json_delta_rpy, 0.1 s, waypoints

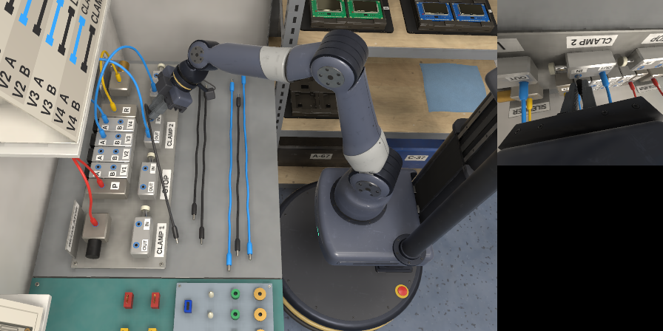R 634 -157 74, 65 23 -73, -34 94 0, 11. Base. Camera 426 545 1073, -4 -48 -88, -100 1 4

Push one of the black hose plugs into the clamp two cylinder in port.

{"arm": {"position": {"x": -0.4, "y": 0.0, "z": -5.5}, "rotation": {"roll": -0.4, "pitch": 0.7, "yaw": 0.4}, "grip": 0.00}, "base": {"forward": -0.3, "left": 0.0, "turn_left": 0.0}}
